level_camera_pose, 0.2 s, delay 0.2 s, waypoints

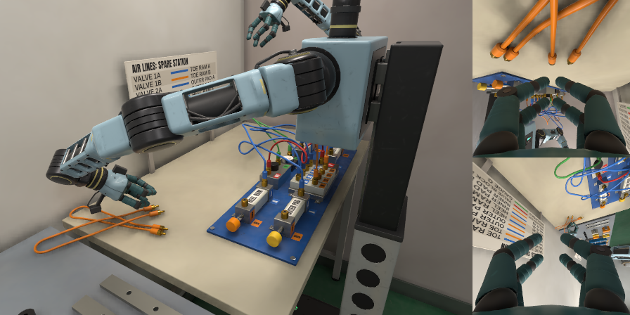R 70 34 1114, -56 77 -32, 49 0 -87, 26, tips 19 -21 131, 19 21 131, -19 21 131, -19 -21 131. L -253 423 701, 67 61 41, -52 0 85, 8, tips 18 14 128, 19 -10 127, -19 -10 127, -19 10 127. Base. Camera 495, -1 40 92, 100 2 0
R518508529444577468549500413026t500500500i500500500m500500500r500500500 L437606425567561541448500585008t500500500i500500500m500500500r500500500 B500500500

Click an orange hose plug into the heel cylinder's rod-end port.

Rm500499500 L439616427567561541448500585020t500505503i500492503m500492504r500509504
